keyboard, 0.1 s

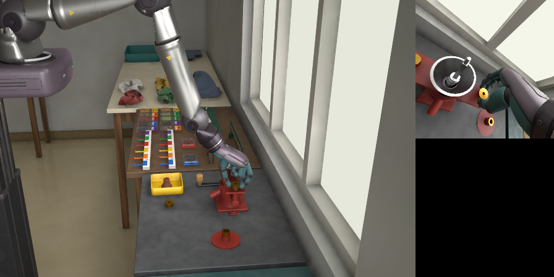R 84 627 1167, 2 100 -2, 100 -2 -2, 23, tips 15 29 124, 24 66 125, 6 67 126, -10 43 56, -22 42 51. Base. Camera 751, 0 38 92, 100 0 0

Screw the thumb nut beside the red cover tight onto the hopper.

> x15
